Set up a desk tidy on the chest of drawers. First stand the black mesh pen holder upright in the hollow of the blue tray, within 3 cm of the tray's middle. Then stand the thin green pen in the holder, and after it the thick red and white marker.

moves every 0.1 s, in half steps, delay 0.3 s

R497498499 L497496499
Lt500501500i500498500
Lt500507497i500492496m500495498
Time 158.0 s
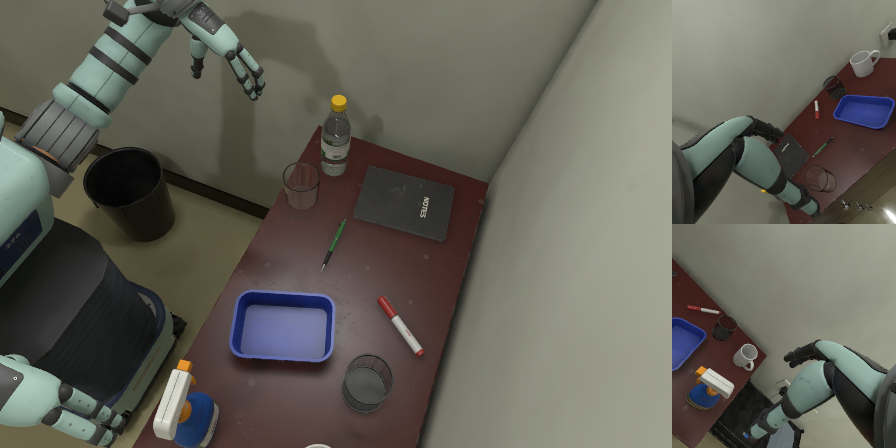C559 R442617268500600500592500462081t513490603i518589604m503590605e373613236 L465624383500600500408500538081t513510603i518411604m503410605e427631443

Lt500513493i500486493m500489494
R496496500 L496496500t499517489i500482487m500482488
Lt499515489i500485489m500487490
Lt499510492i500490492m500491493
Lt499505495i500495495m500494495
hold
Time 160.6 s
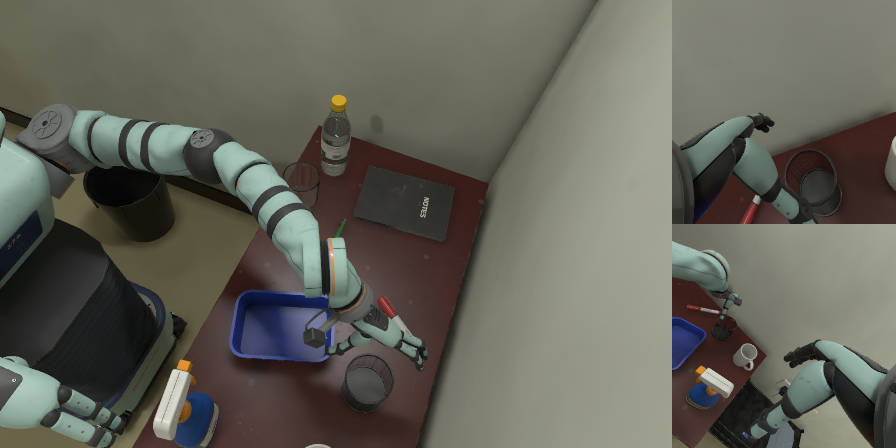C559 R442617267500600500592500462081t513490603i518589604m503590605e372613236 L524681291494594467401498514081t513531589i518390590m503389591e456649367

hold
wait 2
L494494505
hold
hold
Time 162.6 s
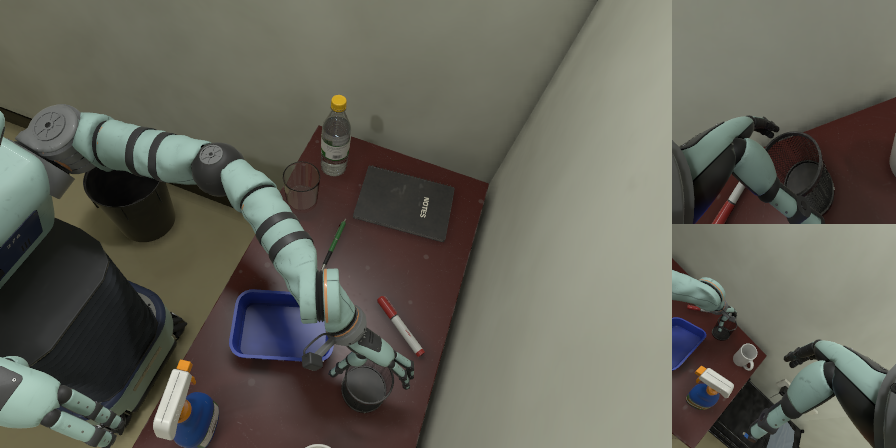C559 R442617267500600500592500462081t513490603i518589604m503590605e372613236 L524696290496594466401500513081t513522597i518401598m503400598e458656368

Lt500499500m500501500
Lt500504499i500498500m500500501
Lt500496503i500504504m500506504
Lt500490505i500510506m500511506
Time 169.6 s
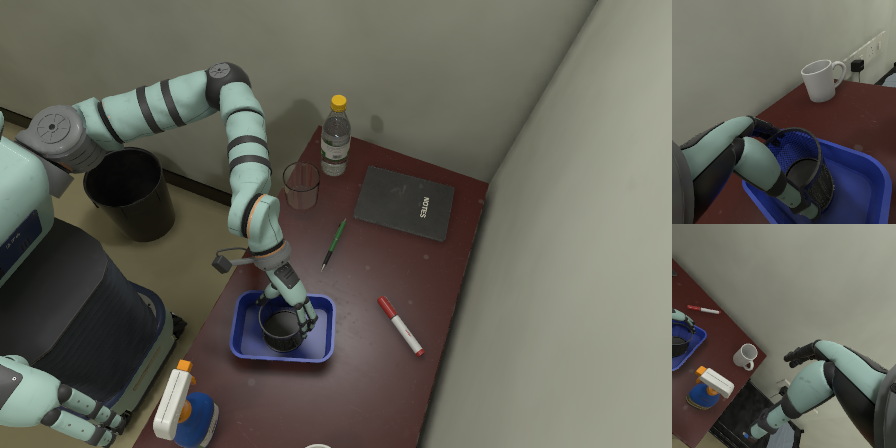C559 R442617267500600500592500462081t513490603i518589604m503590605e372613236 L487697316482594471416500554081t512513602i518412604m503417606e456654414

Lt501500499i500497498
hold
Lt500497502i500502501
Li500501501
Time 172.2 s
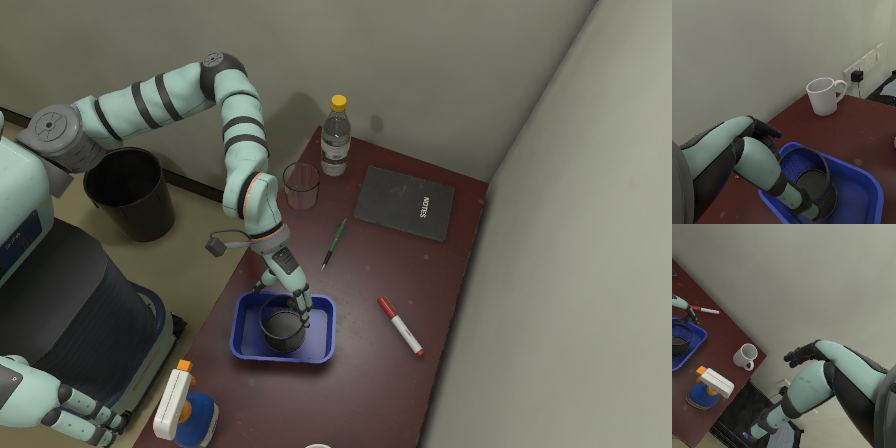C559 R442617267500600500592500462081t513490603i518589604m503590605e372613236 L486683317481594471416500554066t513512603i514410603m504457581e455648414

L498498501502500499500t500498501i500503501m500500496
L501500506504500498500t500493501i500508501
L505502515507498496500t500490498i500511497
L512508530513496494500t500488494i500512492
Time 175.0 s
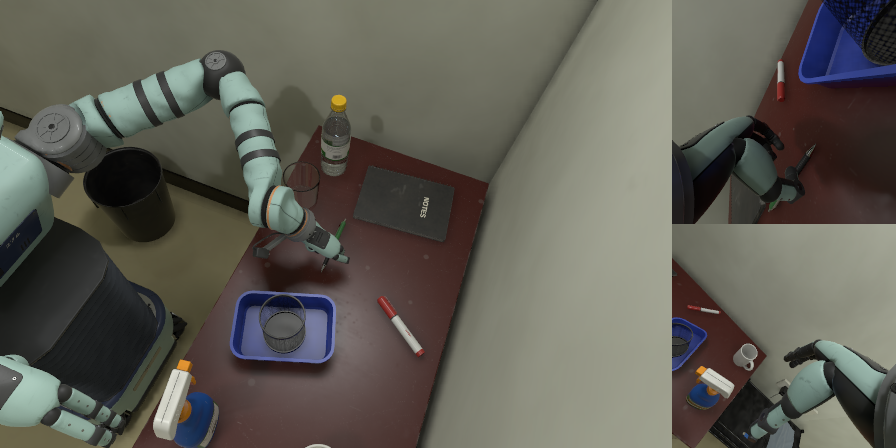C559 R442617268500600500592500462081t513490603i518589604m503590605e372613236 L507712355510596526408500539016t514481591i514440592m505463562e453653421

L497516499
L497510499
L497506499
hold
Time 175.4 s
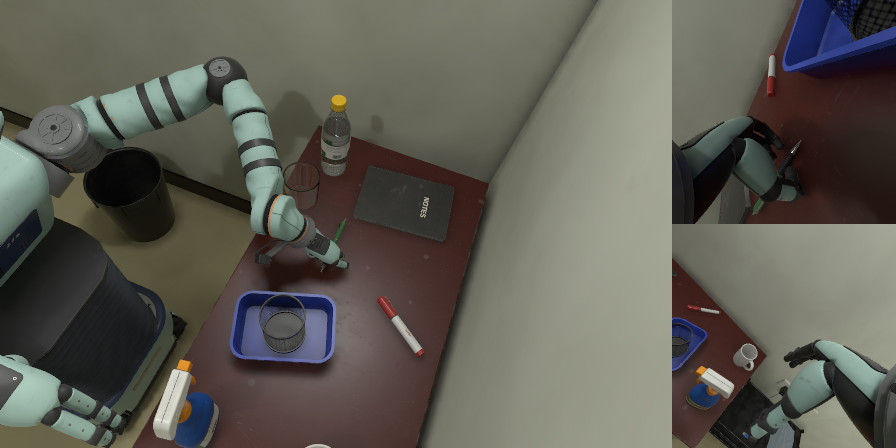C559 R442617268500600500592500462081t513490603i518589604m503590605e372613236 L507718355510596526408500538016t514481591i514440592m505463562e454656421

hold
L497500499t501498500i500502501
L497498499t501496500i500504501
L498496501
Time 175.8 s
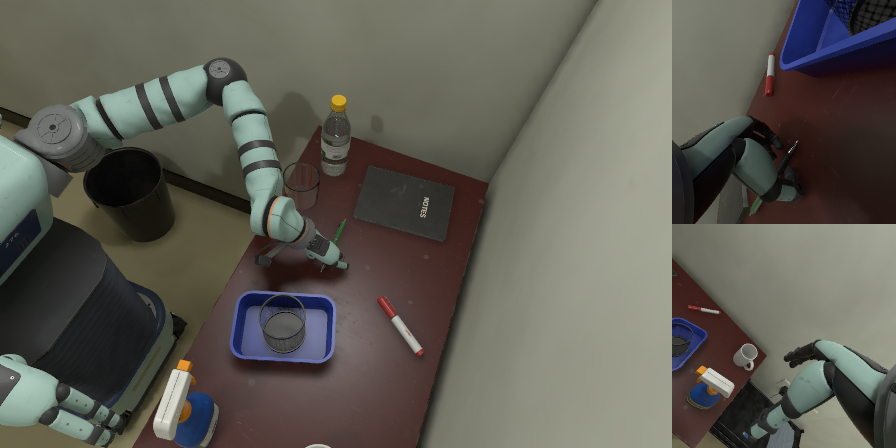C559 R442617268500600500592500462081t513490603i518589604m503590605e372613236 L507718355511596526408500538016t513480590i514440591m505463562e454656421

Li500504501
Lt500498500i500504500
L496498500t500498500i500504500
Lt500498500i500505500
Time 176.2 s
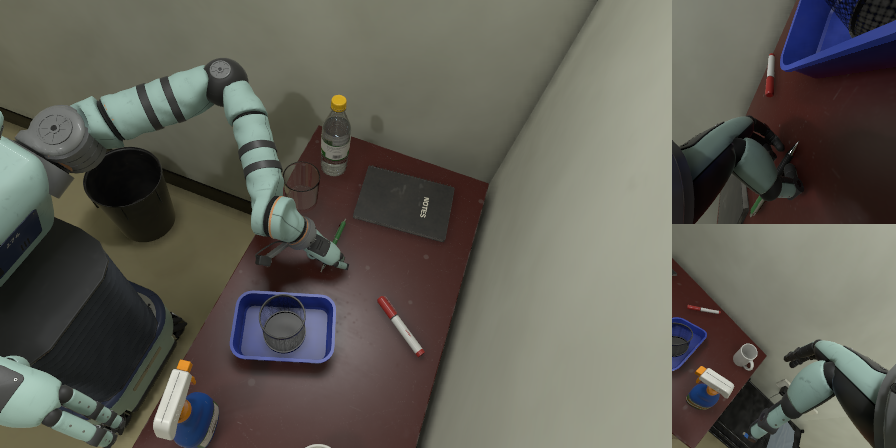C559 R442617267500600500592500462081t513490603i518589604m503590605e372613236 L508718355511596526408500539012t514477590i514443591m505463562e454656421

Lt500498500
Lt500497501i500504501
Li500504501
Lt500497500i500504501
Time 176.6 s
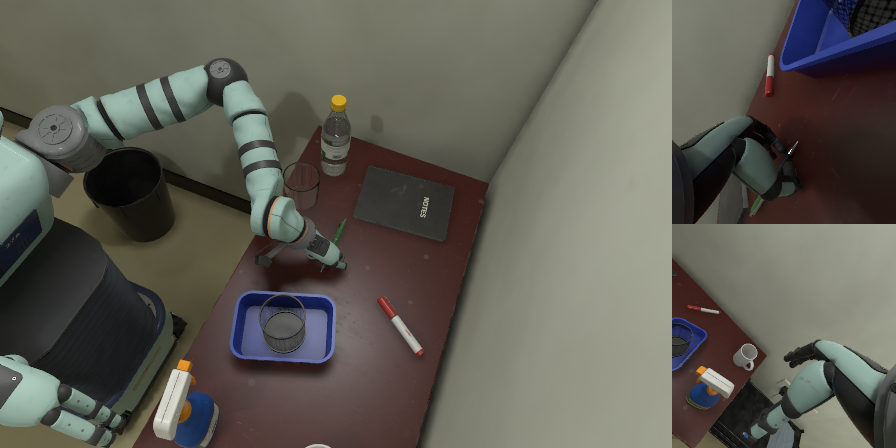C559 R442617268500600500592500462081t513490603i518589604m503590605e372613236 L507718355511596526408500539007t514475590i515448591m505463562e454656421

Li500505500
Lt500497500i500505500
Lt500501500i500501500
Lt500498499i500502499m500500499
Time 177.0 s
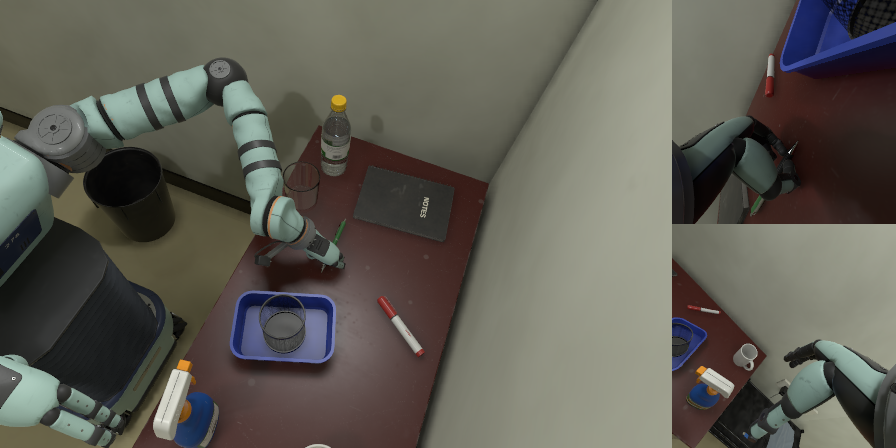C559 R442617268500600500592500462081t513490603i518589604m503590605e372613236 L507718355511596526408500539002t514472591i515452592m505463562e454656421

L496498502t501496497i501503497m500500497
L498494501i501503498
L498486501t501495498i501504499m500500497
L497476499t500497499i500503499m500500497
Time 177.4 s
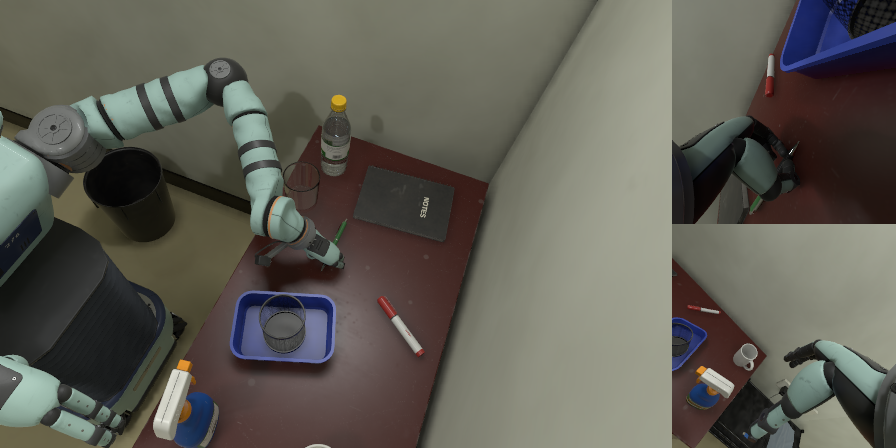C559 R442617268500600500592500462081t513490603i518589604m503590605e372613236 L507718355511596526408500539001t514472591i516453591m505463562e454656421

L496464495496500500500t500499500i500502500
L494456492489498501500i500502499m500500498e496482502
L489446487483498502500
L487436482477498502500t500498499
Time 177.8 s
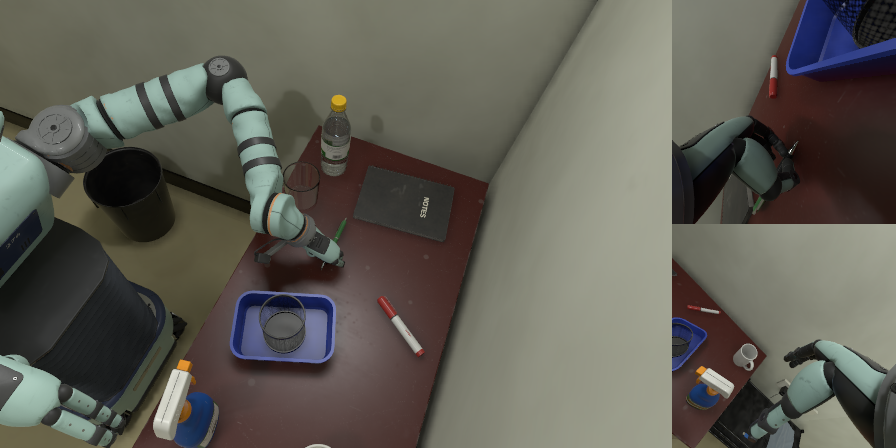C559 R442617268500600500592500462081t513490603i518589604m503590605e372613236 L507715355511596525408500539000t515471590i516454592m506463558e454655421

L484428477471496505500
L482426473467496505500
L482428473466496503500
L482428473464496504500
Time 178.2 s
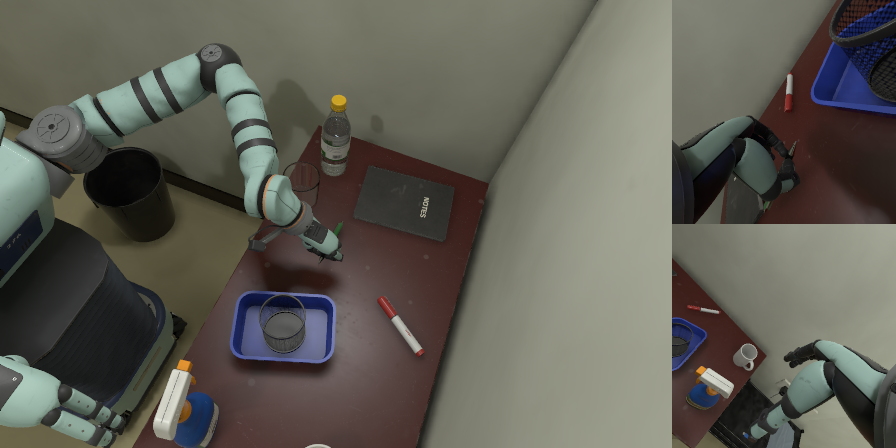C559 R442617267500600500592500462081t513490603i518589604m503590605e372613236 L505703351509599511407504537001t515471590i516454592m506463557e451651424

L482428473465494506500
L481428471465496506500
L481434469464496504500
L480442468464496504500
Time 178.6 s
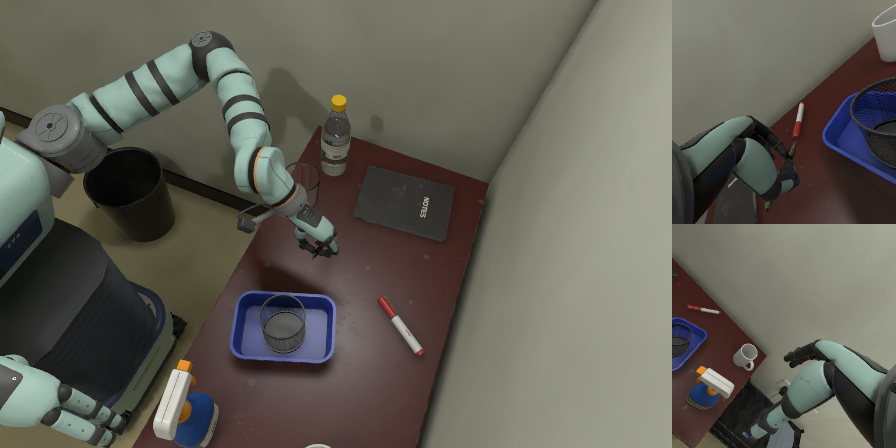C559 R442617268500600500592500462081t513490603i518589604m503590605e372613236 L501687344505599485406510531001t515471590i516454592m506463557e448647428

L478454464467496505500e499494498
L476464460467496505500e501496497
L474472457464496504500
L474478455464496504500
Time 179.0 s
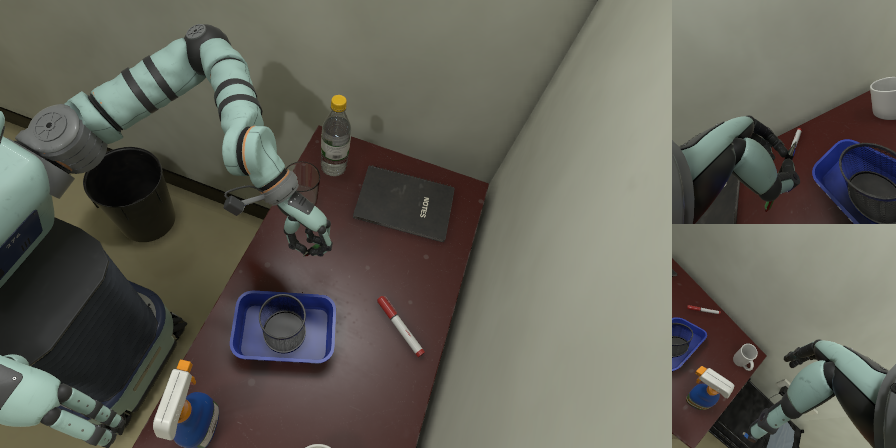C559 R442617268500600500592500462081t513490603i518589604m503590605e372613236 L497674336503591459404514525001t515471590i516454592m506463557e446646430

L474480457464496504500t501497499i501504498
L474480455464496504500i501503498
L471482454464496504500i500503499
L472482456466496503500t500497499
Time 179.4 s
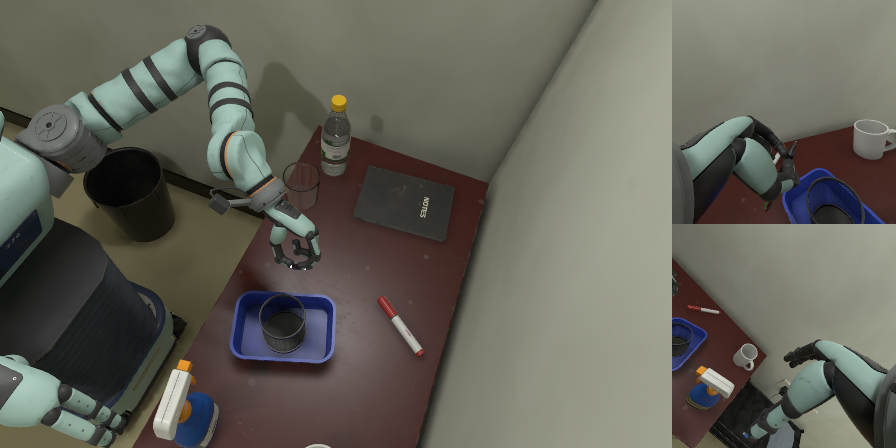C559 R442617268500600500592500462081t513490603i518589604m503590605e372613236 L492668326501578437403516518001t514471590i516454592m506463557e447645429

L476484460470496503500t500496499
L480486468475496503500t500497499
L486488476481498503500
L490492485487500502500
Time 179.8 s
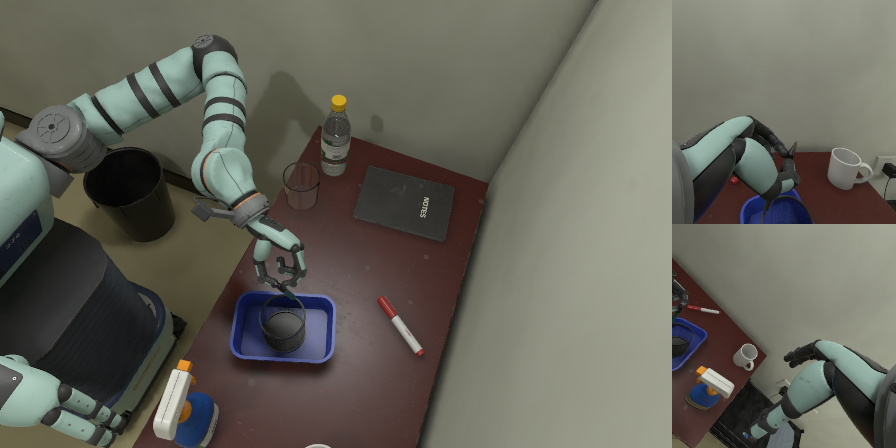C559 R442617268500600500592500462081t513490603i518589604m503590605e372613236 L487664316502559419402516510000t515471591i516454592m506463557e449649427

L493494495494500501500
Lt500498499
hold
hold
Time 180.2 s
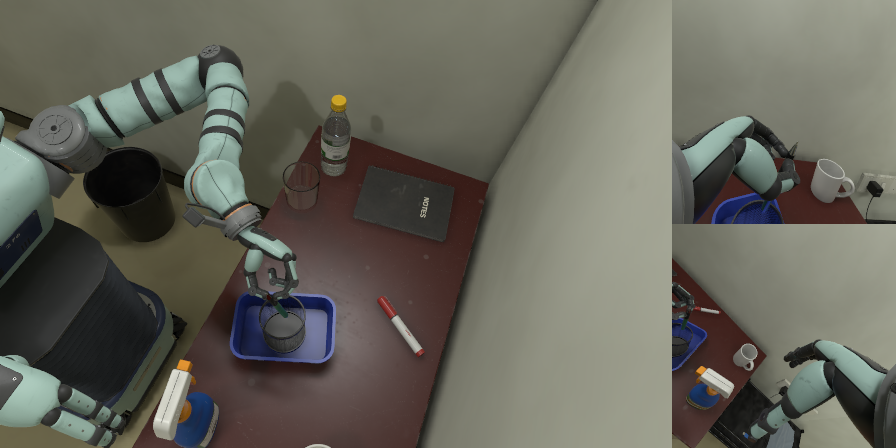C559 R442617267500600500592500462081t513490603i518589604m503590605e372613236 L484662311502549413401515507000t515471591i515454592m506463557e452652424

L498500505
L499504512
L498522514499498498500
L498542514e498518510
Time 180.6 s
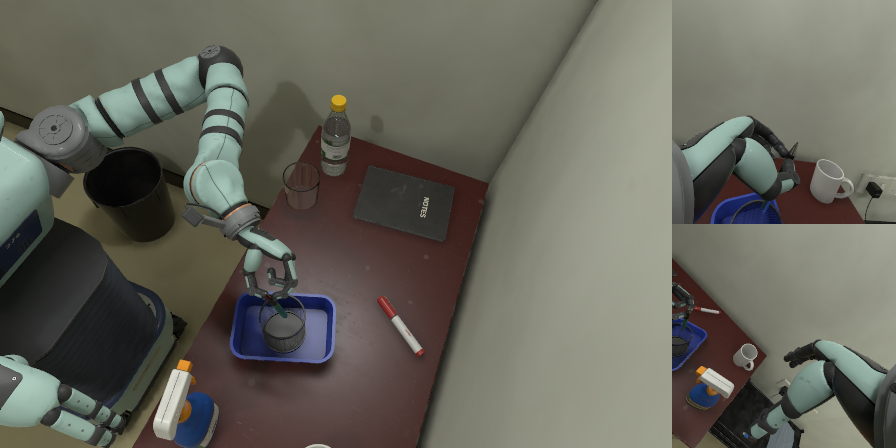C559 R442617267500600500592500462081t513490603i518589604m503590605e372613236 L484662311502548413401516507000t515471591i515454592m506463557e452652424

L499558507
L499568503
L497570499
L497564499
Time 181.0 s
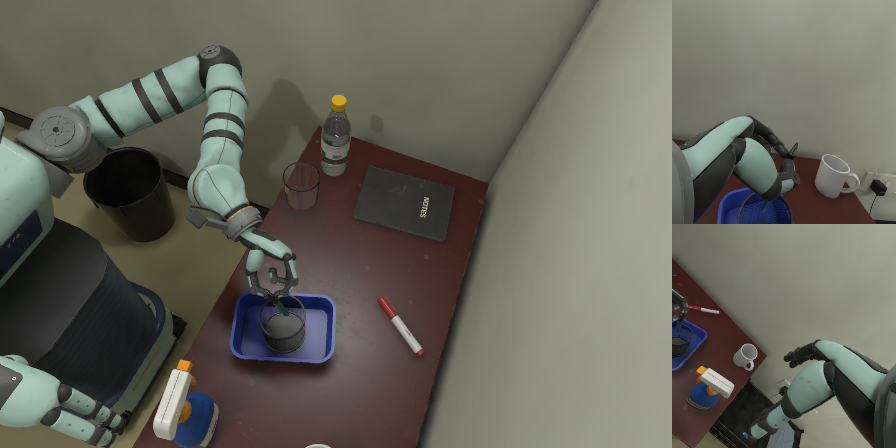C559 R442617268500600500592500462081t513490603i518589604m503590605e372613236 L485669314503548412402516506000t515471591i515454592m506463557e450654427

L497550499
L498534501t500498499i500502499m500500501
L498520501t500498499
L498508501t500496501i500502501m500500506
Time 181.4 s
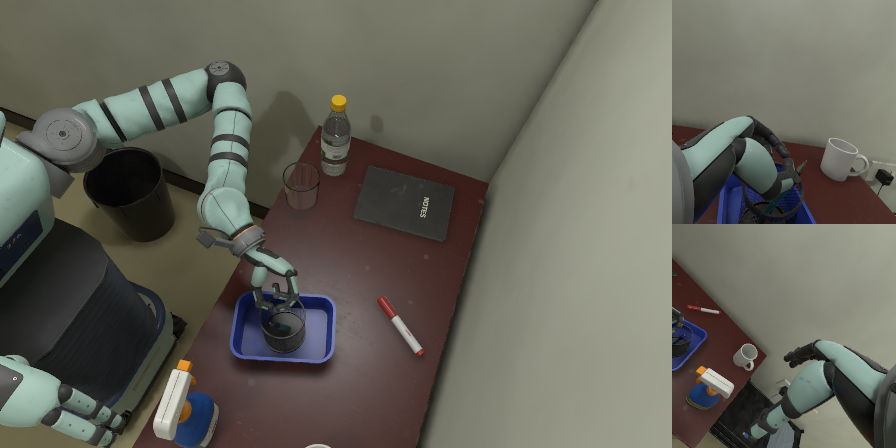C559 R442617268500600500592500462081t513490603i518589604m503590605e372613236 L485685314503548412401516506000t515470590i516456591m506463557e452663427

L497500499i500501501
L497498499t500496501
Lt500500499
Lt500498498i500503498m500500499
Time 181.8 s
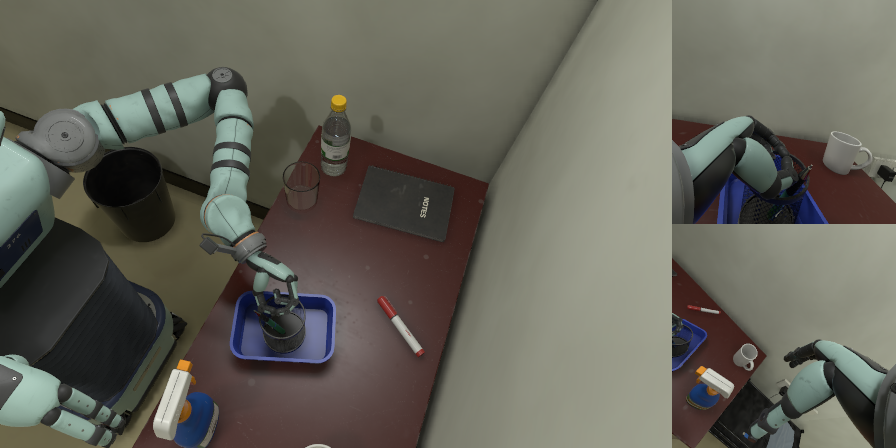C559 R442617268500600500592500462081t513490603i518589604m503590605e372613236 L485689314503548412401516506000t515468590i516457591m506463560e452667427

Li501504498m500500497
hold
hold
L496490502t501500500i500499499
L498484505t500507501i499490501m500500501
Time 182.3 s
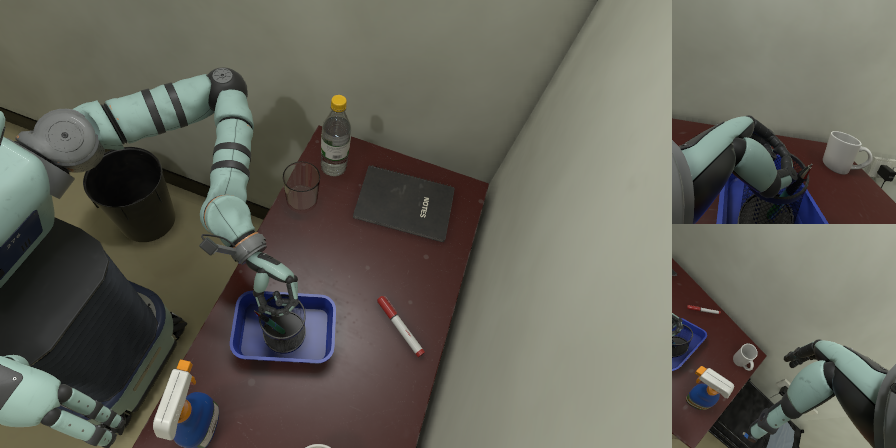C559 R442617267500600500592500462081t513490603i518589604m503590605e372613236 L485689314503548412401516506000t514467590i516458592m506463561e452668427

L500474509t499512500i498485500m500500503
L503466514503500501500t499515501i497482500
L511466517509498500500
L520468517514496502500
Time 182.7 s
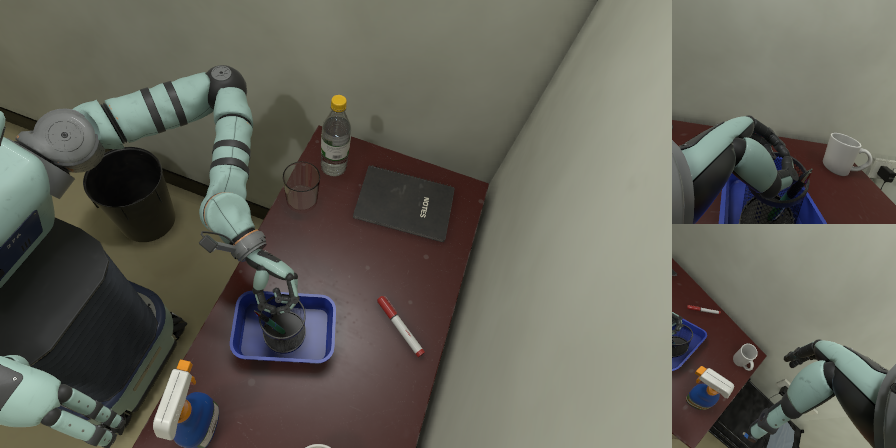C559 R442617267500600500592500462081t513490603i518589604m503590605e372613236 L485687315503548412401516506000t515470591i516453592m506463560e451667427

L532480515519494502500t500503500i500498500
L545496514526492503500t500501499
L551508513530492503500
L555514513532490502500
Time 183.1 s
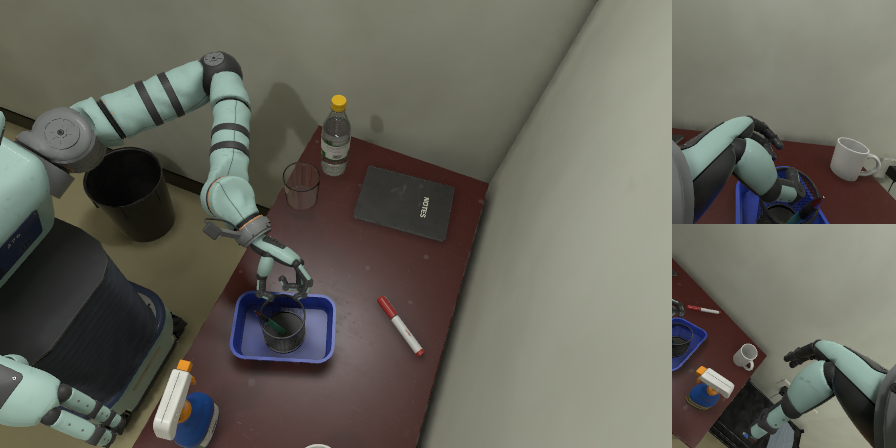C559 R442617268500600500592500462081t513490603i518589604m503590605e372613236 L489681318504555416401515505019t514482591i514438591m506463562e450660429

L559516511535488503500
L558518509535488503500e519482453
L558518509536488500500e521488447
L558518509536488500500e521494443
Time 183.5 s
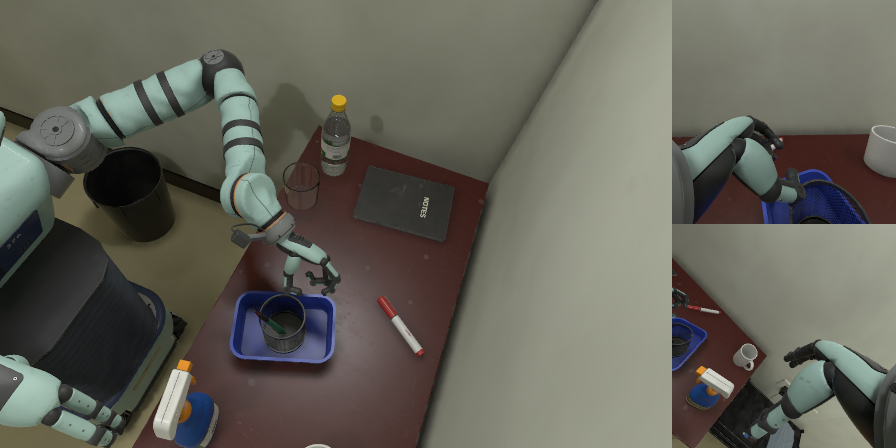C559 R442617268500600500592500462081t513490603i518589604m503590605e373613236 L501685322508572431401512501020t514483590i514438592m506463562e452655425

L560520509535488503500e521500438
L560518509535488503500
L558522509534488501500
L555524509534488501500
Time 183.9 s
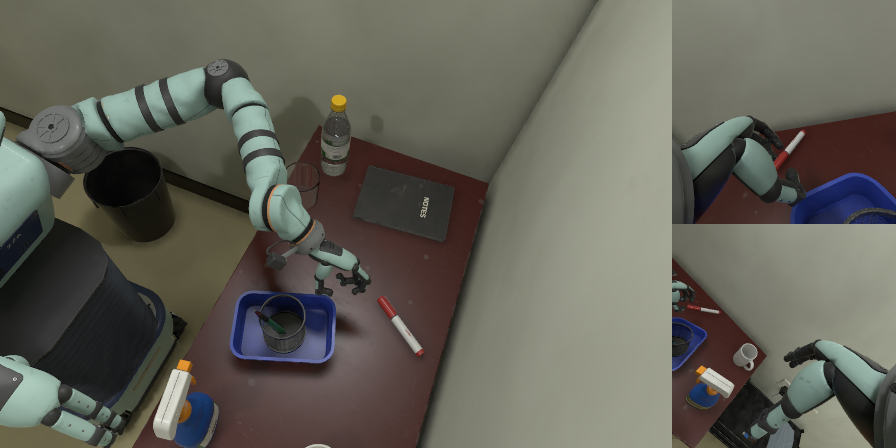C559 R442617267500600500592500462081t513490603i518589604m503590605e373613236 L515690324511588454401510496020t514483590i514438592m506463562e456652415

L551530508534490501500
L548536508531490500500
L541536507526490498500
L529534506521492498500
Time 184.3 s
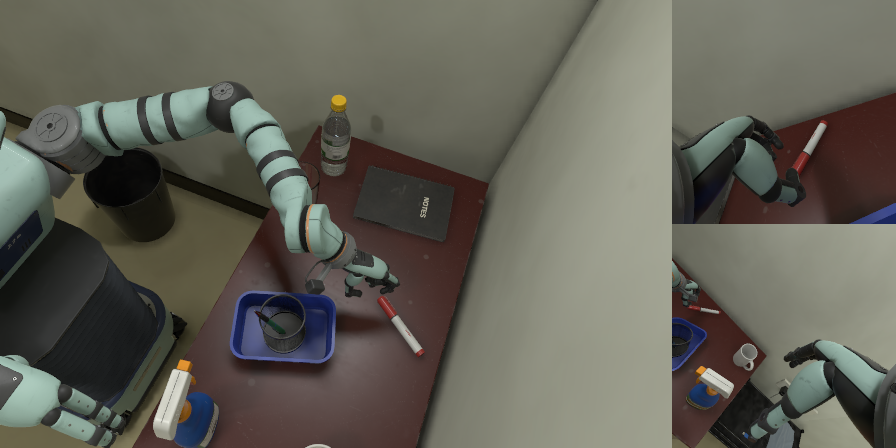C559 R442617267500600500592500462081t513490603i518589604m503590605e372613236 L528696327510597479401508490020t514483590i514438591m506463562e459652401

L520526504517494498500
L512518501511496499500
L504510500506498499500
L499502503
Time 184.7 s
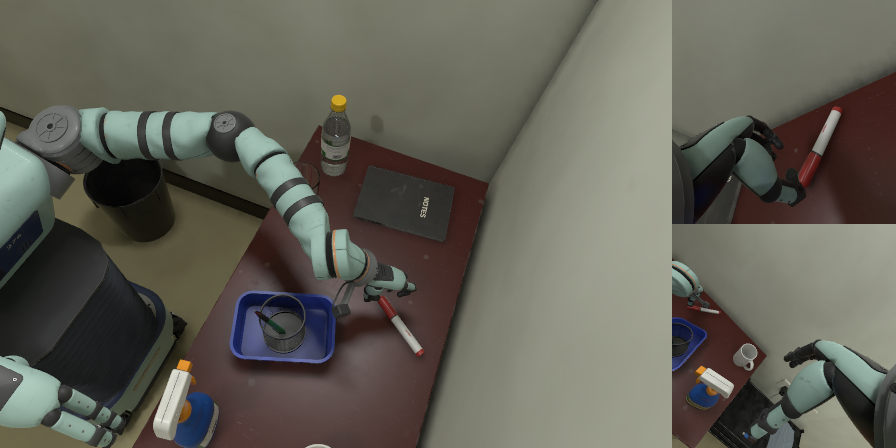C559 R442617267500600500592500462081t513490603i518589604m503590605e372613236 L536704329510599498401509486020t514483590i514438592m506463562e461657387

hold
hold
L496506502
L496518500
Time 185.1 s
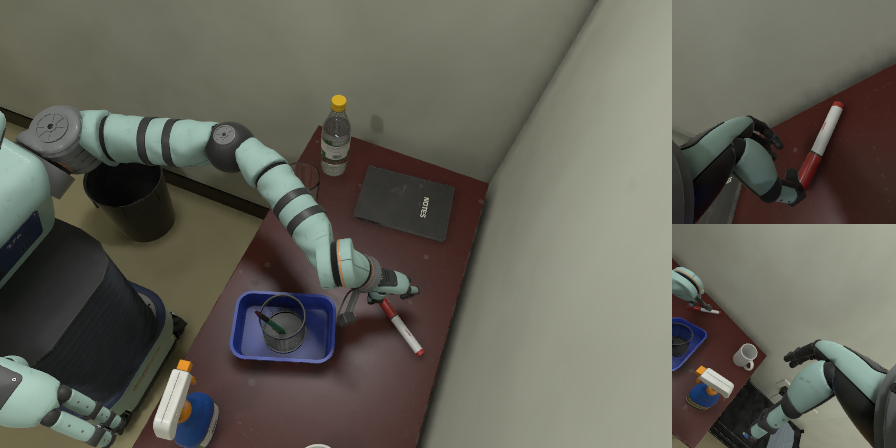C559 R442617267500600500592500462081t513490603i518589604m503590605e372613236 L538707329510599502402510485020t514483590i514438592m506463562e461659383

L496528500499500498500
L498534501
L496532502
L496526502
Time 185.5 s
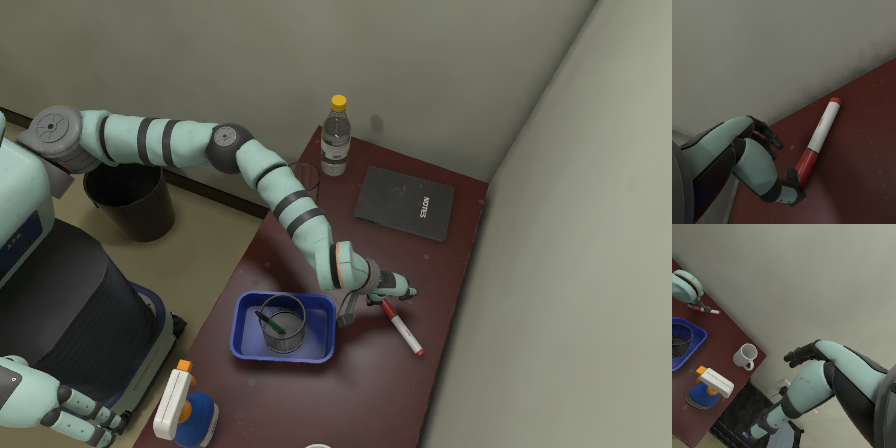C559 R442617267500600500592500462081t513490603i518589604m503590605e372613236 L538710329510599502402510485020t514483590i514438592m506463562e461660383

L496518502
L496510502
hold
hold
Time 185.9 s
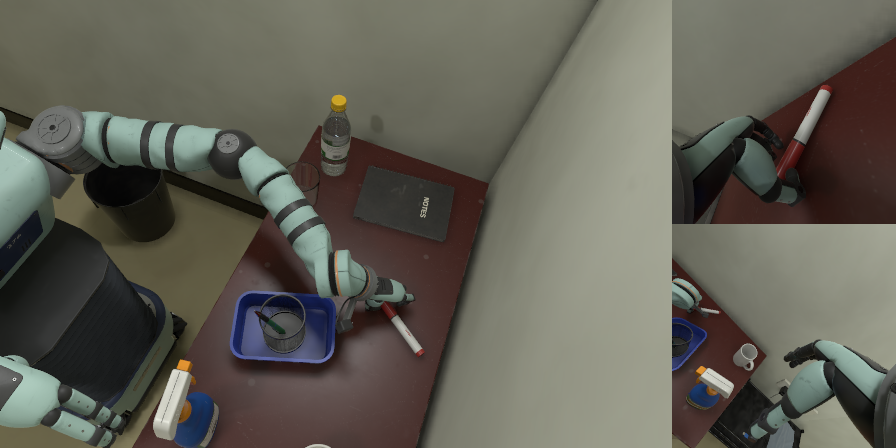C559 R442617267500600500592500462081t513490603i518589604m503590605e372613236 L538717329511599501402511485020t514483590i514438591m506463562e461664383

Lt500498500i500503500
Lt500495500i500505500
hold
Li501505500
Li501505500
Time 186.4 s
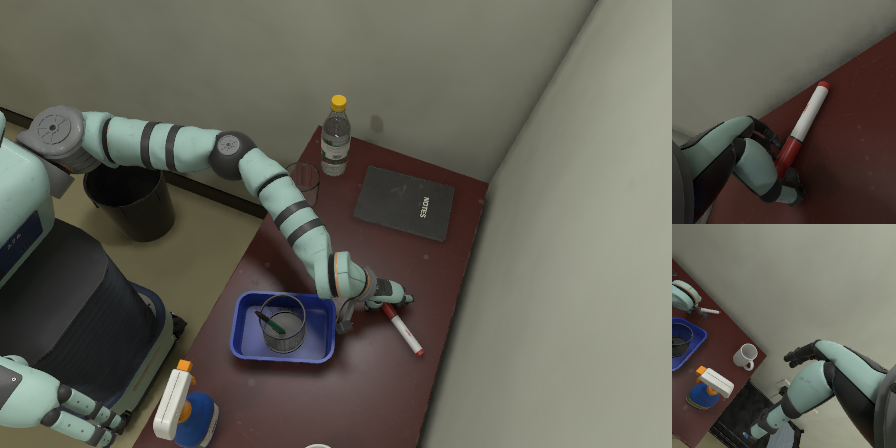C559 R442617267500600500592500462081t513490603i518589604m503590605e372613236 L538718329511599501402511485018t514482590i514440592m506463562e461665382

Lt501498500i501505500
Lt500502500i500501500
Lt500499499i500501498m500500499
Lt500498499i500502498m500500497
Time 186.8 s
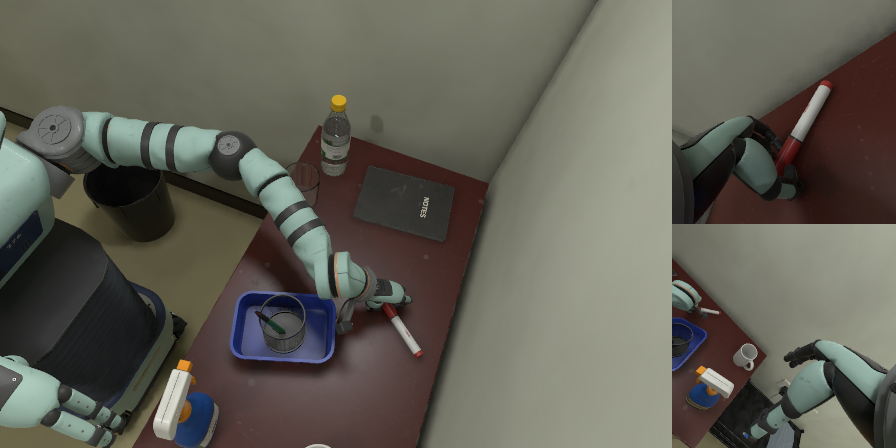C559 R442617267500600500592500462081t513490603i518589604m503590605e372613236 L538718329511599501402511485012t514478590i515445592m506463562e461665382

Lt501495499i501505498
Lm500500497
Lm500500497
Lt500496499i500503500
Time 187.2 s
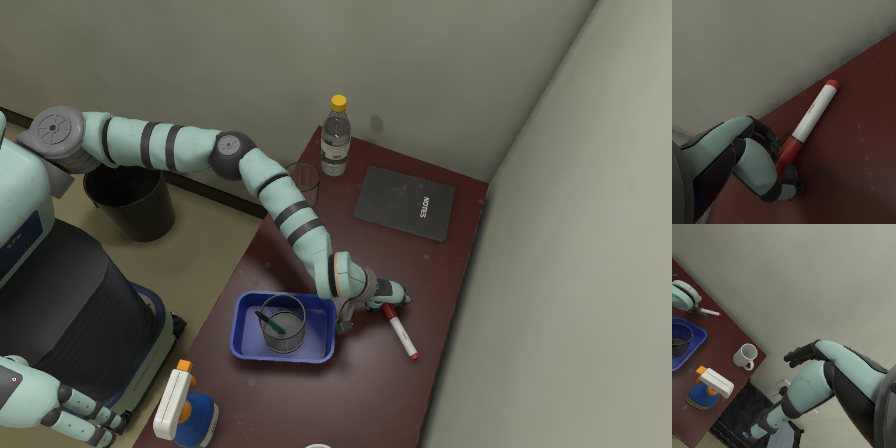C559 R442617267500600500592500462081t513490603i518589604m503590605e372613236 L538718329511599501402511485010t514478590i515447590m506463561e461665382

Lt500496499m500500497
Li500504499
Lt500496498i501505498m500500498
L496492502m500500498
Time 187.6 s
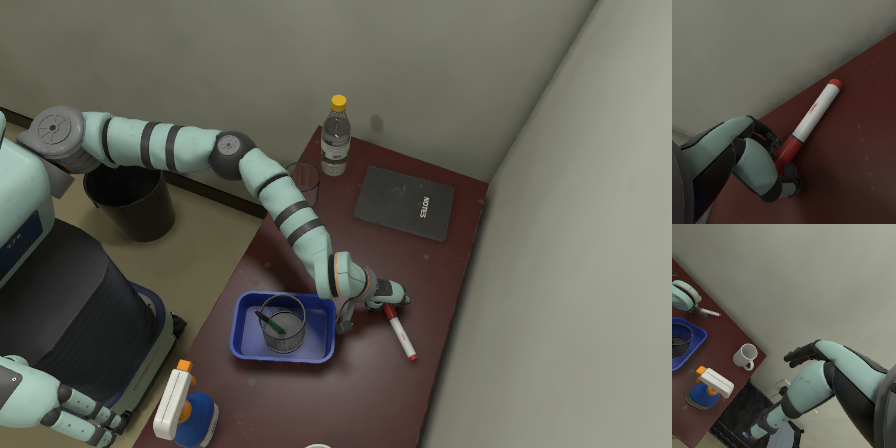C559 R442617267500600500592500462081t513490603i518589604m503590605e372613236 L538718329511599501402511485008t515476590i515449591m506463557e461664382

L496486502
L496480502
L496474500501502497500t500497499m500499498e499488494
L496466500502506495500
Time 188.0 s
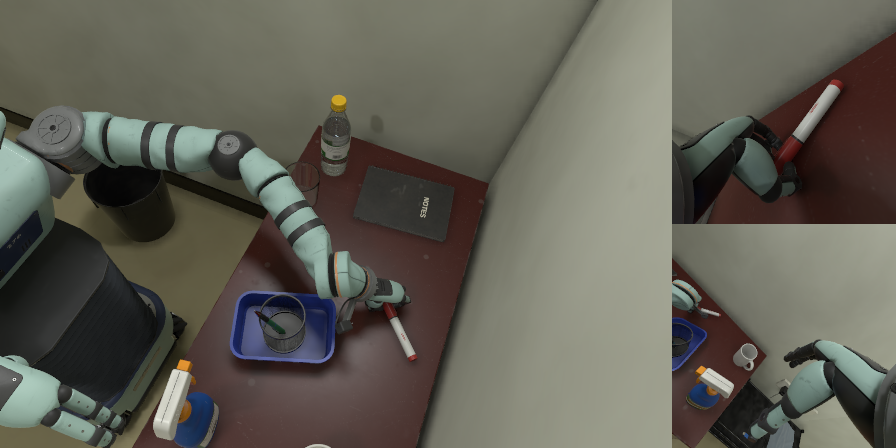C559 R442617267500600500592500462081t513490603i518589604m503590605e372613236 L538718329511599501402511485007t515475590i515449591m506463555e461664383

L495458503505512491500
L494456501509516487500
L494452501509520482500
L491452500510524480500
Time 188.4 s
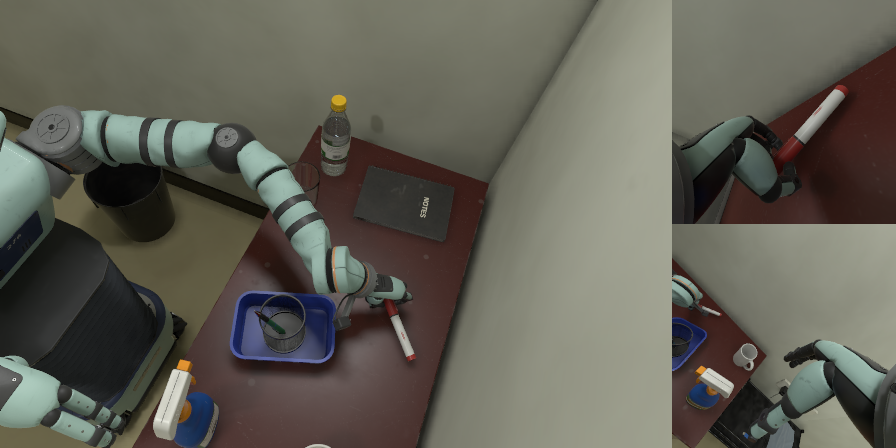C559 R442617267500600500592500462081t513490603i518589604m503590605e372613236 L538712329514599502402514489007t514475590i515449591m506462553e461661384

L491454500512526479500
L491454500514526478500
L491454500512526479500
L492454502512524479500
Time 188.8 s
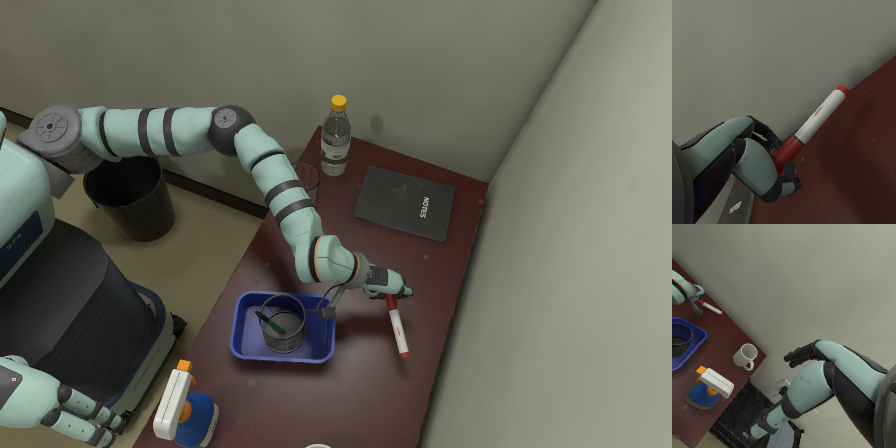C559 R442617267500600500592500462081t513490603i518589604m503590605e372613236 L537702329528596506404528506007t514475590i515449591m506462553e461656390

L492456502512524479500e494482523
L491456500512526479500
L493454499511526477500
L494454501511526477500
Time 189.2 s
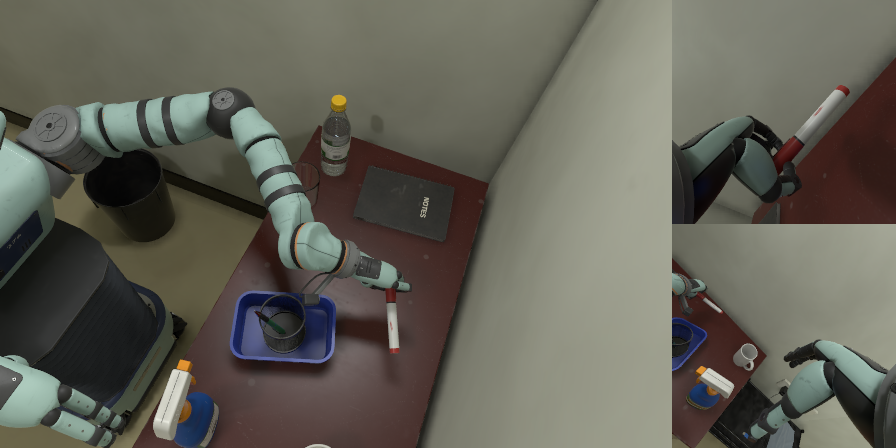C559 R442617267500600500592500462081t513490603i518589604m503590605e372613236 L536692329545589508413542528007t514475590i515449591m506462553e460653397

L492454502512526479500
L492454502512526479500
L492456502512526479500
L492458502512526479500
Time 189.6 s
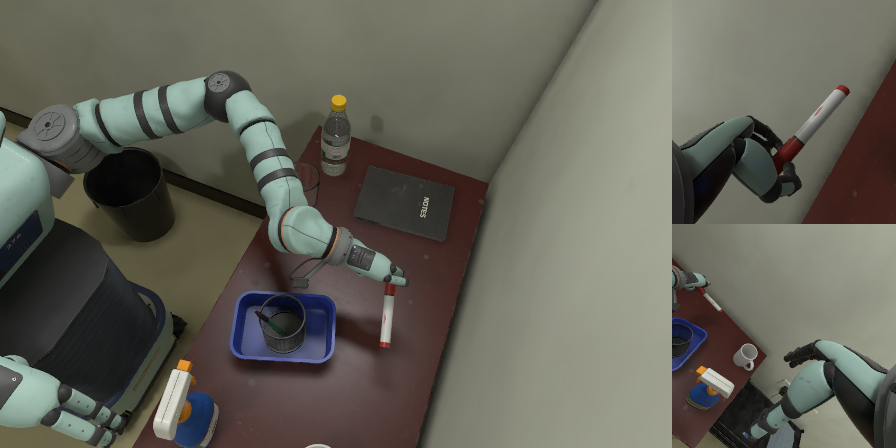C559 R442617267500600500592500462081t513490603i518589604m503590605e372613236 L535683329561579505429552548007t514475590i515449591m506462553e458649404

L487462500511526477500
L479468499511526477500
L472476498512526479500
L467482496512524479500
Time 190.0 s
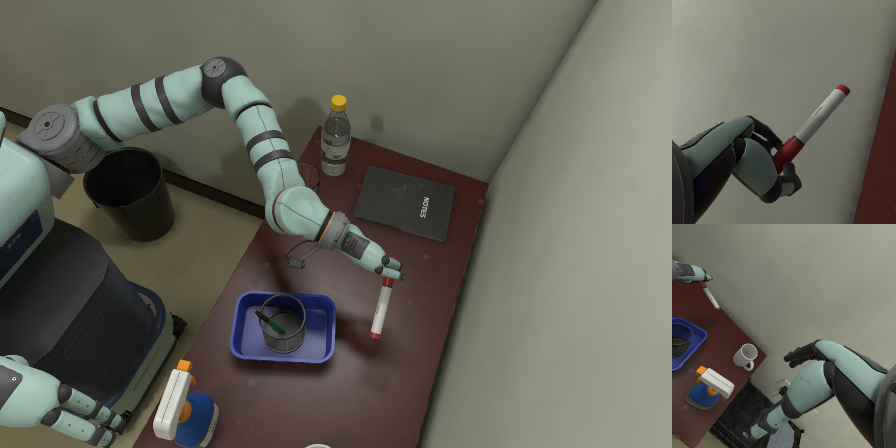C559 R442617267500600500592500462081t513490603i518589604m503590605e372613236 L534673329574567499450557565007t514475590i515449591m506462553e456647410

L462488494510524480500e493504521
L459490493512526479500e491502522
L459490493512528479500
L459490493512526479500
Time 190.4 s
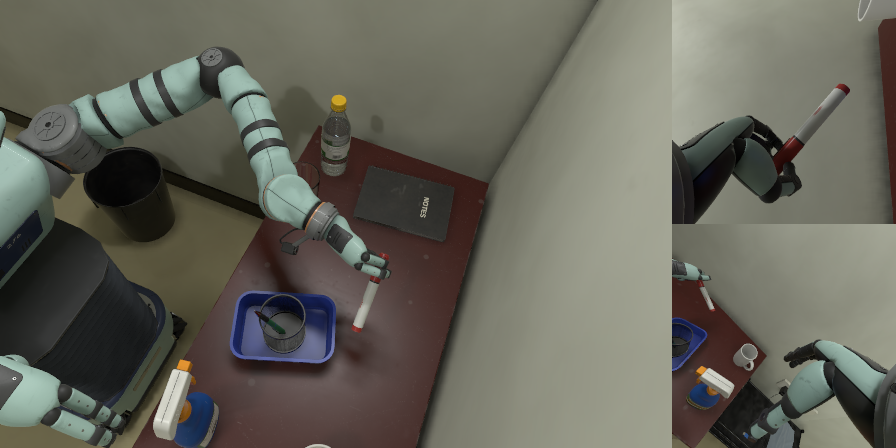C559 R442617268500600500592500462081t513490603i518589604m503590605e372613236 L528669328583554489473557578007t514475590i515449591m506462553e454647417

L460492495512526479500
L460490495511526477500
L460490495511526477500
L459490493512526479500
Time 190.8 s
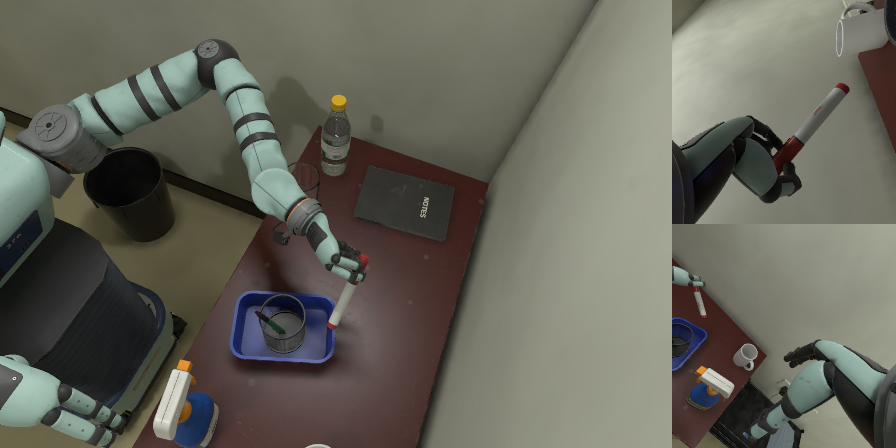C559 R442617268500600500592500462081t513490603i518589604m503590605e372613236 L520667326588541476499551586007t514475590i515449591m506462553e451648423

L461488493512526479500
L461488493512526479500
L462490494512526479500
L461490493512526479500
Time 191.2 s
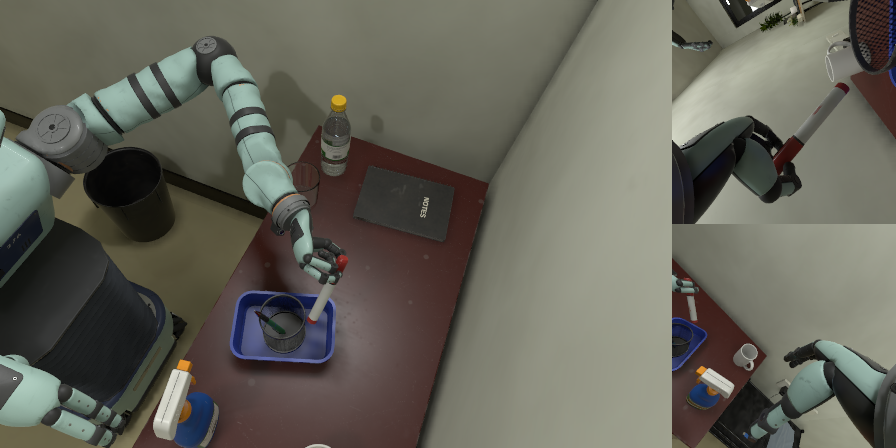C559 R442617268500600500592500462081t513490603i518589604m503590605e372613236 L511665324588529462524541588007t514475590i515449591m506462553e449650428

L461488493512526479500
L461488493511526477500
L461488493511526477500
L461488493512526479500
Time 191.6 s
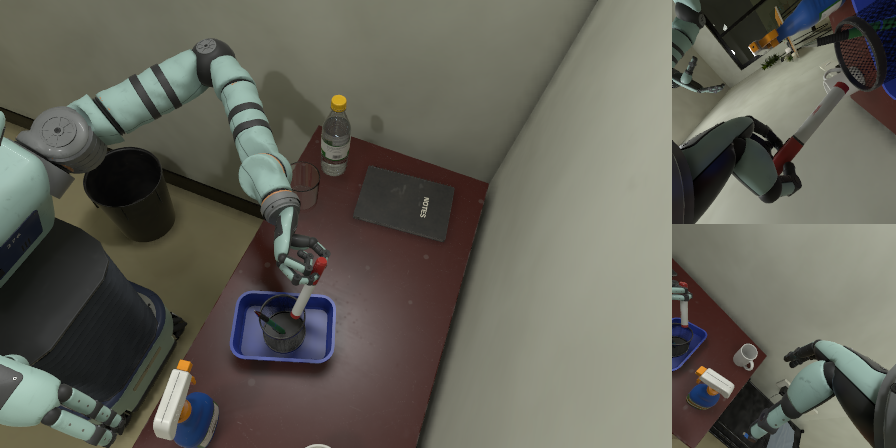C559 R442617268500600500592500462081t513490603i518589604m503590605e372613236 L503663323583519448547527584007t514475590i515449591m506462553e447655432

L463488493511524481500e506540495
L469490495509522482500e507536492
L476492496506516486500
L482494495505512491500
